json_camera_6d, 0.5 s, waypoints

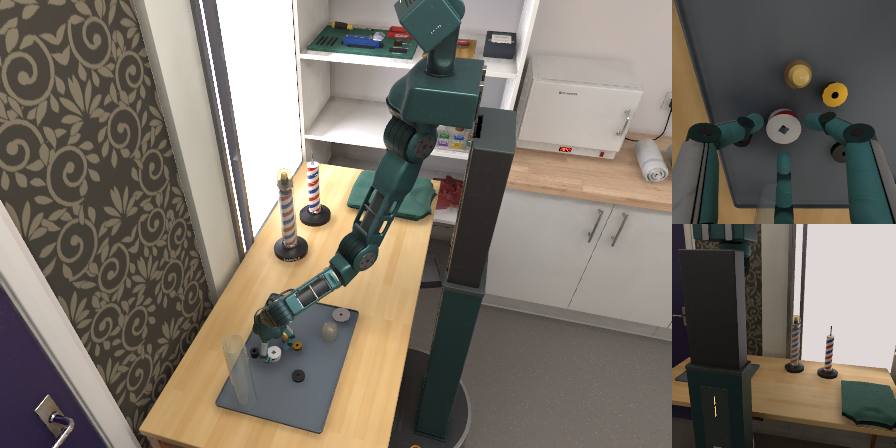R -192 380 1469, 1 77 64, 70 45 -55, 56, tips 0 -36 152, 31 18 152, -31 18 152. Base. Camera 1271, -1 -77 -64
{"arm": {"position": [-0.192, 0.380, 1.469], "rotation": [0.712, -0.454, 0.535, 0.702, 0.449, -0.553], "gripper": 0.056, "thumb": [0.000, -0.036, 0.152], "index": [0.031, 0.018, 0.152], "middle": [-0.031, 0.018, 0.152]}, "base": [0.000, 0.000, 0.000]}

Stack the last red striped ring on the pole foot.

{"arm": {"position": [-0.192, 0.396, 1.482], "rotation": [0.706, -0.458, 0.540, 0.708, 0.445, -0.549], "gripper": 0.051, "thumb": [0.000, -0.033, 0.152], "index": [0.028, 0.016, 0.152], "middle": [-0.028, 0.017, 0.152]}, "base": [0.000, 0.000, -0.001]}
